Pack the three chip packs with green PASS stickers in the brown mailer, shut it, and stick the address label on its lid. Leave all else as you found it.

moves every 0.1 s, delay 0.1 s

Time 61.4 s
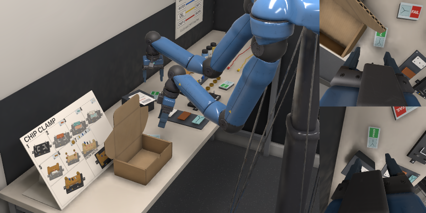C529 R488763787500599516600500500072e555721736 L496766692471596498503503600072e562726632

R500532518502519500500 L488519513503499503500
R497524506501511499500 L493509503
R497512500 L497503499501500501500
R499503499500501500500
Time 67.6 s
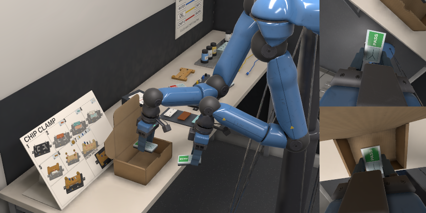C529 R480767645485598509549500587049e555720685 L528761614480598502510500600049e615728599

R494530504 L500500500
R494534504
R494532504
R496526503
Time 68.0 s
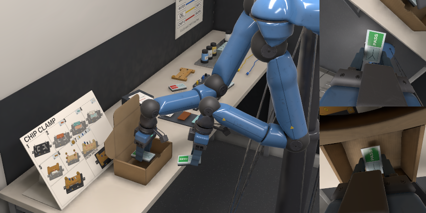C529 R478781646485598509548500588049e553719685 L528761614480598502510500600049e614728599

R498520501
R500513501
R500507501
R500503500
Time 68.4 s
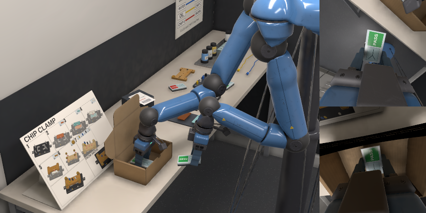C529 R477789647485598508548500588049e552718685 L528761614480598502510500600049e614728599

hold
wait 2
R501500500500499500523
hold
R500500500500500500500
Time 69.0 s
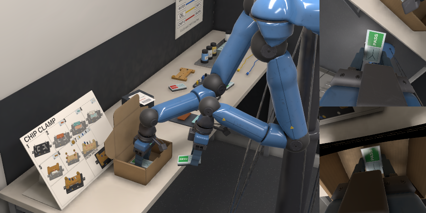C529 R477789647485598508547500588049e552718685 L528761614480598502510500600049e614728599

hold
hold
hold
R501498500
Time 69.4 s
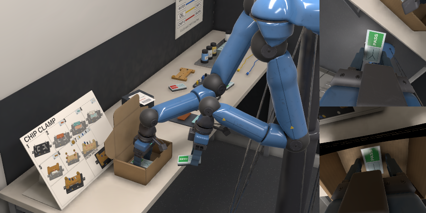C529 R477789647485598508547500588072e552718685 L528761614480598502510500600049e614728599

R502491500
R503482499
R504469498
R506459499
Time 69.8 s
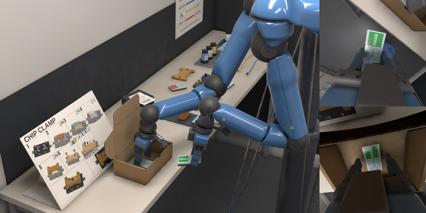C529 R478781646485598508547500588072e554719685 L528761614480598502510500600049e614728599

R510457508500503500500
R515462520501506500500
R522472538501509500500
R528482552501512500500
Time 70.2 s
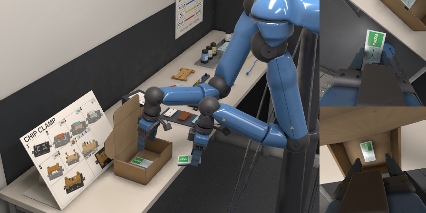C529 R484765655485598510554500584072e560724691 L528761614480598502510500600049e614728599

R531491559500515500500 L498499502500501500500
R532497561499515500500 L493499506500502501500
R533501561499515500500 L479498515500506502500
R532503561499515500500 L464497524501510503500
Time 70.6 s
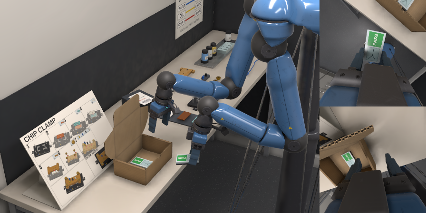C529 R496762678486598511569502573072e571729701 L525761616479598503512500599049e613728599

R531505561499516500500 L451496532502513504500
R531506561499516500500 L445497537502515505500
R532505562500516499500 L444500539502515506500
R533504562500516499500 L447505538502514505500
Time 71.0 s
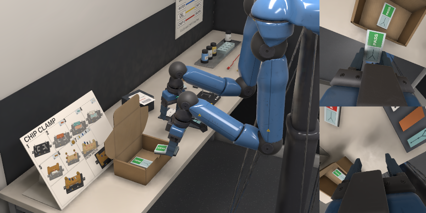C529 R510764708489599511585504552072e592733712 L500760632474596510535499594049e587733604

R535504561501516499500 L458510530501512504500
R536504560501517498500 L471513522501509503500
R536504559501517498500 L484510511501505502500
R537503559501517498500 L495504503
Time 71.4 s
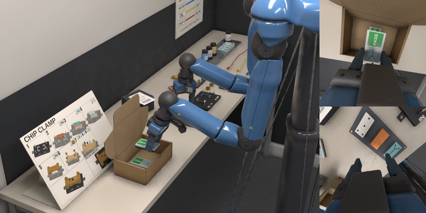C529 R525766734494599513595502530072e603733710 L486765642472595515547500588049e575733608

R538503559501517498500 L500501500
R539503558501518498500
R539504558501518498500
R539504558501517498500
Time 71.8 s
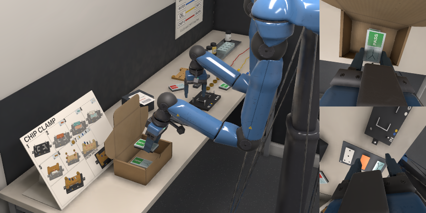C529 R541767759499599514600500504072e602733706 L486765642472595516547500588049e575733608

R540504557502517499500
R541504557502517499500
R541504557502517499500
R541505557502516499500
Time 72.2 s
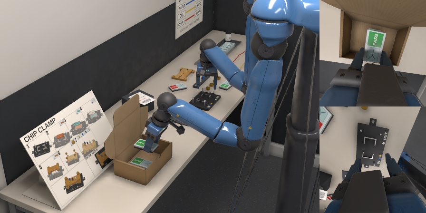C529 R556768781503599514598499482072e597733708 L486765642472595515547500588049e575733608

R541506557502515499500
R540507557502515500500
R540508556502515500500
R539509552502514499500
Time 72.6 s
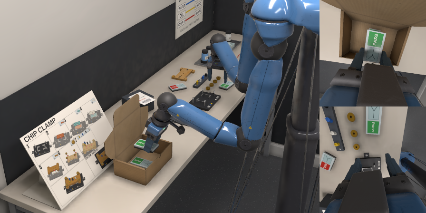C529 R574771809507599515591500458072e591732725 L486765642472595515547500588049e575733608

R531508540501511499500
R521506527500508500500
R511503514
hold
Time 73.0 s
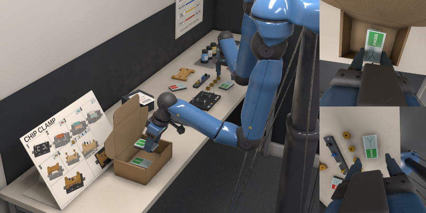C529 R584774821508599514585500447072e591730735 L486765642472595515547500588049e575733608

hold
hold
R501507504501502499492 L498507501
R503515508500503500500 L495516503
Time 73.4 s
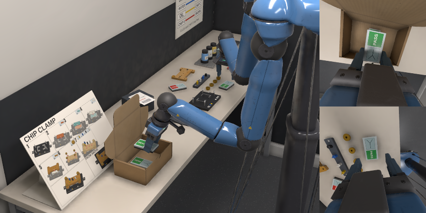C529 R584775822509598515584500446072e590730735 L486766642472595515547500588049e575733608

R505523511500504500500 L492527505500501500500
R506528513500505500500 L491534506500502501500
R505526510 L492532505
R504520506 L495526503
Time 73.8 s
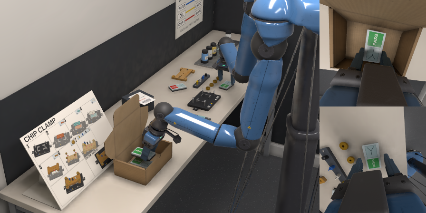C529 R586785826510599513581500442064e590729739 L483778644472595516549500587049e574733608

R502512502501501500500 L498517501
R501505500 L500509500
L500504500
hold
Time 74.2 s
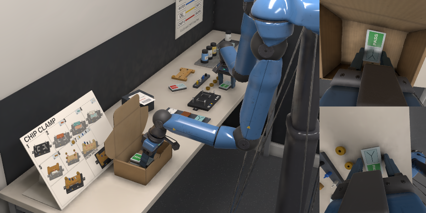C529 R586790827510598514581500441064e591729740 L481785645471594516549500587049e574733608

R500500500
hold
R500500500500500500481 L500499500500500499523
hold
hold
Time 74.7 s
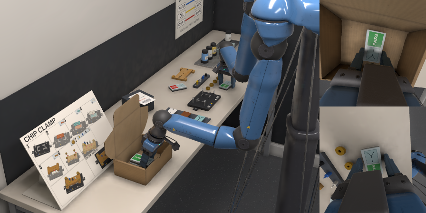C529 R586790828510598514581500441064e591729740 L481785645472595516549500587049e573733608

hold
hold
hold
R500499500 L500499499
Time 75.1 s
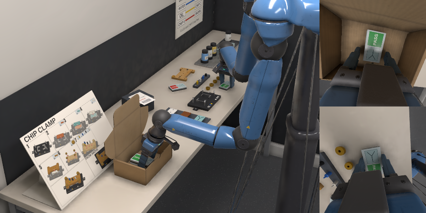C529 R587790827510598514581500441049e591729740 L481785645472595516549500587072e573733608

R499493499500500500495 L501493499
R498485498 L503484498
R496475494500499501500 L506473497500500501500
R492467489500498504500 L508463495500500502500
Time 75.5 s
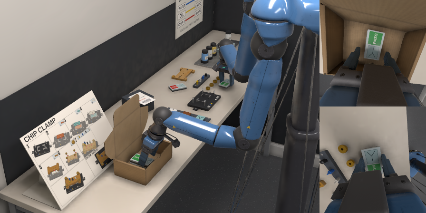C529 R586785827510598514581500441049e591729739 L482780644472595516549500587072e574733608

R483463480500495509500 L514459493498501505500
R475464470500491515500 L521462490495502510500
R468468462500488520500 L527472487492504515500
R463473456500487523500 L530483486490504517500
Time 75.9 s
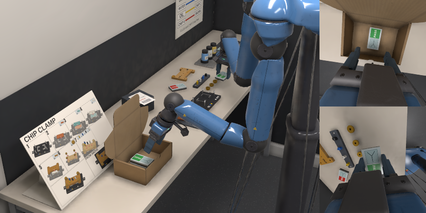C529 R575768814488598515586518452049e592732729 L491762640459590510551514585072e586733604

R461479453499486525500 L523491489493503512500
R462484453498486525500 L512497494496502506500
R470489464499489520500 L503500498
R479493476499493514500
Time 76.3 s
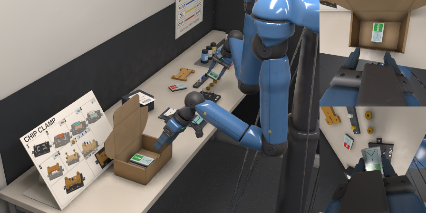C529 R561760795454588508583546468049e594733715 L498760637448585505551526582072e596732598

R489497488499496507500 L499501501500500500500
hold
hold
R501500500
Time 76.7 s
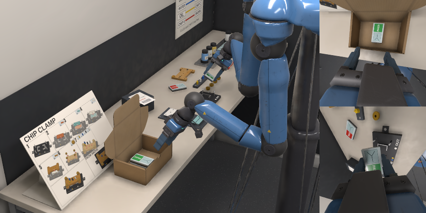C529 R558760792448585505581551470049e594733713 L498760637448585505551526582072e596732598

hold
hold
L500501499
hold
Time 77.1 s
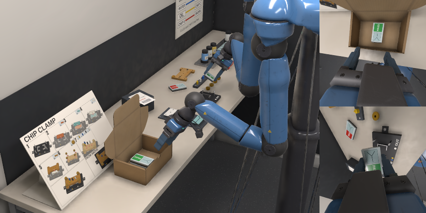C529 R558760792448585505581551470049e594733713 L498760637448585505551526582072e596732598

R500500499
hold
R500500500
hold
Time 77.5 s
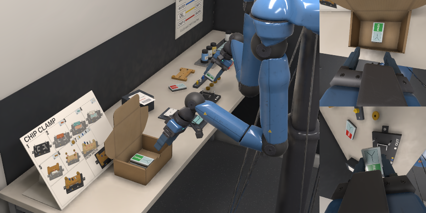C529 R558760792448585505581551470049e594733712 L498760637448585505551526582072e596732598

B499502499
B498506496
B496512492
B493519487
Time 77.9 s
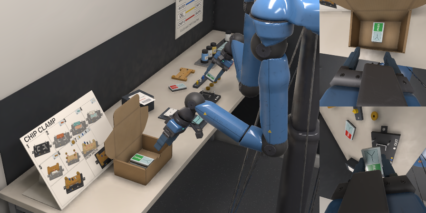C529 R560760791449586506580550469049e595733710 L498760636448585505552526581072e596732596

B491525483
B490531480
B488535477
B487539474
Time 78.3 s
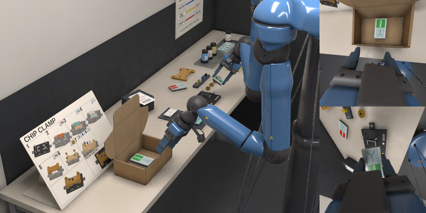C529 R570760781449585508579551465049e600733702 L500760630449585508556526579072e596732587

B486543471
B485546469
B484548467
B484549467
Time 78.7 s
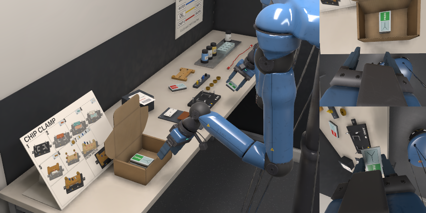C529 R587760762450585514575551457049e610733677 L502760619450585513564526572072e593732564

B484549467
B484549467
B485548467
B485545469
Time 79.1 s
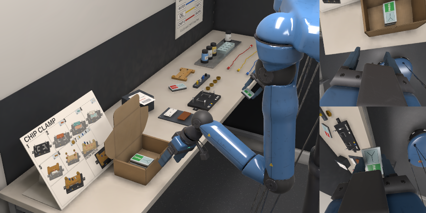C529 R601760743451585518570551451049e615733660 L504760609451585518570526566072e589732549

B486542471
B487538474
B489534477
B490529481
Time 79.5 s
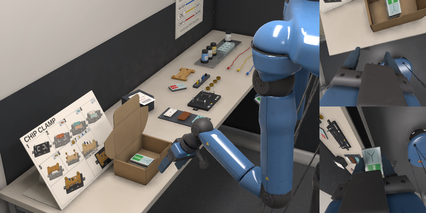C529 R613760723453585523566551444049e620733637 L504760598453585523576526560072e583732528

B492524484
B494518488
B496511492
B498505496
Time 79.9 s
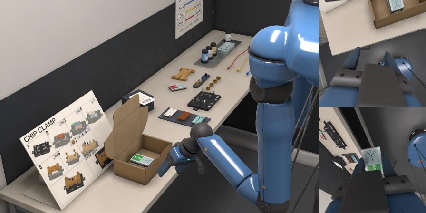C529 R618760714454585525563551442049e621733628 L503760593454585525578526557072e580732521

hold
hold
hold
hold
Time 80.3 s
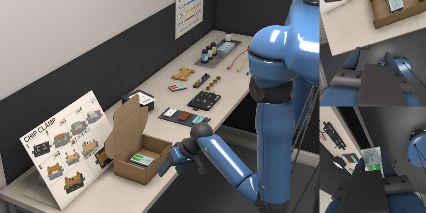C529 R618760715454585524563551441049e621733627 L504760594454585524578526556072e580732521

hold
R489499494501496499500
R476500490501492497500
R460500484502487496500
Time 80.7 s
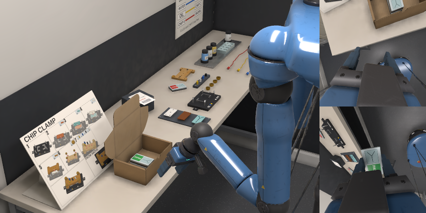C529 R615760713454586523566550444049e621733626 L504760594454585524578526556072e580732521

R447499479503482495500
R440499475503479494500
R438499473502478494500
R438499473503478494500
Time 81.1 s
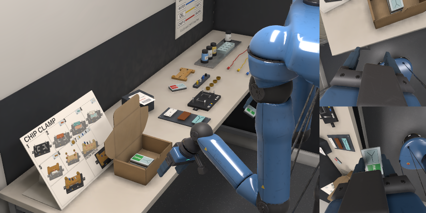C529 R589760701458590513585544470049e622733618 L503760594454585524578526556072e579732521

R438499473504478495500
R439499472504477495500
R439499472504478495500
R439500472504478495500
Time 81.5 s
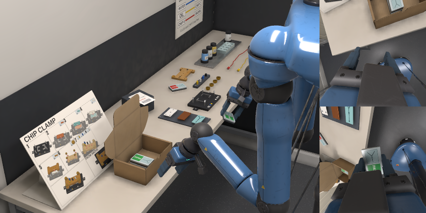C529 R566760690462592507593538499049e624733620 L504760594454585524578526556072e579732521

R439500472505478495500
R439500471505479496500
R439499470505480496500
R440498471505480495500
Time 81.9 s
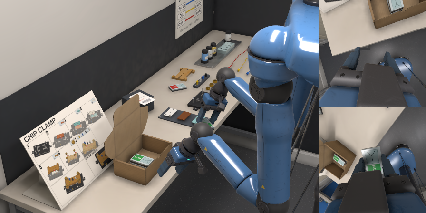C529 R539760677468595503590529531049e619733629 L503760594454585524578526556072e580732521

R440498471505480494500
R440497471505480494500
R440497471505480494500
R441498471506480494500
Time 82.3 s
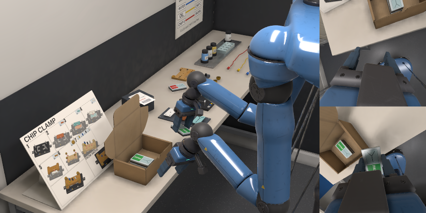C529 R514759664476597503579518559049e601730635 L503760594454585524578526556072e580732521

R442500470506480494500
R444506469506481495500
R449510469506482496500
R462511475505485498500
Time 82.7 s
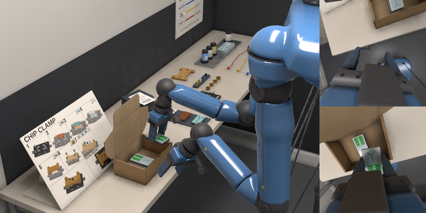C529 R487762648485599507557503582049e574720633 L503760594454585524578526556072e579732521

R476510483504490499500
R489506492502495500500
hold
hold
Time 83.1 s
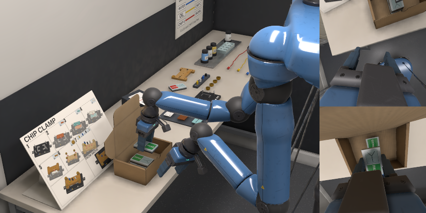C529 R480765643485598509548500587049e569716631 L503760594454585524578526556072e580732521

hold
hold
hold
hold
